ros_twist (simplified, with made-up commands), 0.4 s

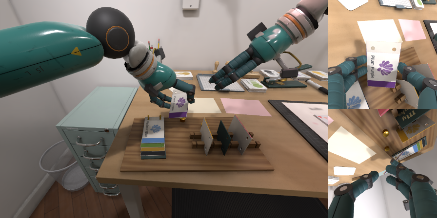R 526 -150 142, 22 62 -75, -84 52 18, 13, tips 0 -16 146, 12 14 146, -12 14 147. L 530 -49 80, 37 -54 -76, -43 -82 37, 55, tips 0 36 146, 12 -35 147, -12 -35 146. Base. Head -1 35. Camera 195 -1 285, 82 -1 -57, -2 -100 0

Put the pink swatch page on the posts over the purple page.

right_twist: {linear: {x: -0.114, y: -0.039, z: -0.022}, angular: {x: -0.84, y: -0.80, z: 1.40}}
right_gripper: {position: 0.013}
right_thumb: {thumb_x: 0.000, thumb_y: 0.000, thumb_z: 0.000}
right_index: {index_x: 0.000, index_y: 0.000, index_z: 0.000}
right_middle: {middle_x: 0.000, middle_y: 0.000, middle_z: 0.000}
left_twist: {linear: {x: -0.075, y: 0.086, z: -0.013}, angular: {x: 0.56, y: 0.58, z: 0.40}}
left_gripper: {position: 0.040}
left_thumb: {thumb_x: 0.000, thumb_y: 0.000, thumb_z: 0.000}
left_index: {index_x: 0.000, index_y: 0.000, index_z: 0.000}
left_middle: {middle_x: 0.000, middle_y: 0.000, middle_z: 0.000}
cmd_vel: {linear: {x: 0.000, y: 0.000}, angular: {z: 0.000}}
head: {pan: 0.00, tilt: 0.00}
